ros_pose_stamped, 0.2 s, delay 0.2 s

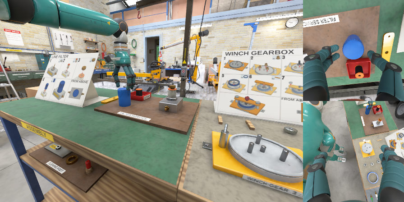R 367 -109 466, -10 62 -78, 99 17 1, 126, tips 0 -75 146, 12 74 147, -12 74 147. L 460 553 111, 1 0 -100, -13 99 0, 69, tips 0 43 145, 12 -43 146, -12 -43 146. Base. Head 46 17. Camera 173 67 205, 66 69 -30, 72 -70 0
right_pose: {position: {x: 0.3666, y: -0.1087, z: 0.4664}, orientation: {x: -0.609, y: -0.721, z: -0.216, w: 0.251}}
right_gripper: {position: 0.1261}
right_thumb: {thumb_x: 0.0000, thumb_y: -0.0749, thumb_z: 0.1456}
right_index: {index_x: 0.0115, index_y: 0.0736, index_z: 0.1467}
right_middle: {middle_x: -0.0115, middle_y: 0.0736, middle_z: 0.1467}
left_pose: {position: {x: 0.4602, y: 0.5529, z: 0.1105}, orientation: {x: -0.064, y: 0.998, z: 0.001, w: 0.004}}
left_gripper: {position: 0.0690}
left_thumb: {thumb_x: 0.0000, thumb_y: 0.0433, thumb_z: 0.1451}
left_index: {index_x: 0.0115, index_y: -0.0428, index_z: 0.1465}
left_middle: {middle_x: -0.0115, middle_y: -0.0427, middle_z: 0.1463}
base: {forward: 0.0000, left: 0.0000, turn_left: 0.000}
head: {pan: 0.801, tilt: 0.304}

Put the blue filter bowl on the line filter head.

right_pose: {position: {x: 0.3663, y: -0.1088, z: 0.4668}, orientation: {x: -0.609, y: -0.721, z: -0.216, w: 0.251}}
left_pose: {position: {x: 0.4608, y: 0.5528, z: 0.0837}, orientation: {x: -0.063, y: 0.998, z: 0.001, w: 0.005}}
left_gripper: {position: 0.0642}
left_thumb: {thumb_x: 0.0000, thumb_y: 0.0392, thumb_z: 0.1452}
left_index: {index_x: 0.0115, index_y: -0.0391, index_z: 0.1465}
left_middle: {middle_x: -0.0115, middle_y: -0.0389, middle_z: 0.1463}
base: {forward: -0.0001, left: -0.0002, turn_left: 0.000}
head: {pan: 0.799, tilt: 0.303}
